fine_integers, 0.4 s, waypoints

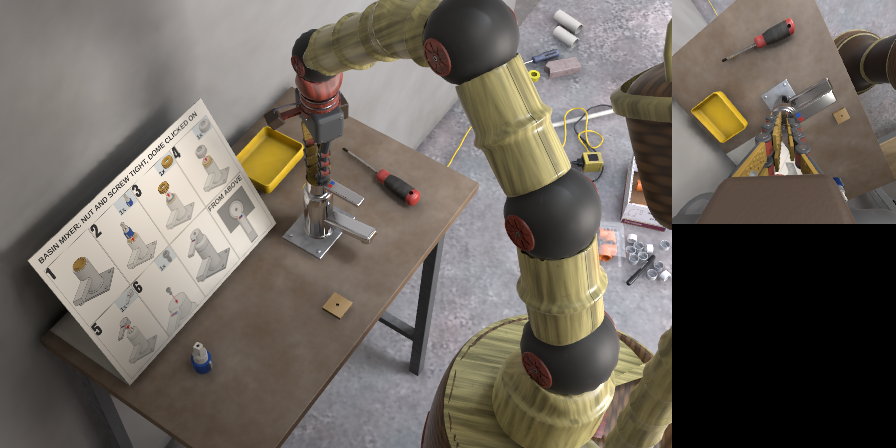R 485 -358 179, 0 0 -100, -65 76 0, 8. Base. Camera 171 661 1493, 16 -56 -81, -96 -27 0
48498,-35791,17936,-10886,29446,38,765,0,0,0

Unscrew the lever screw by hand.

49026,-36036,17963,-23638,20708,-32,526,7,-14,0
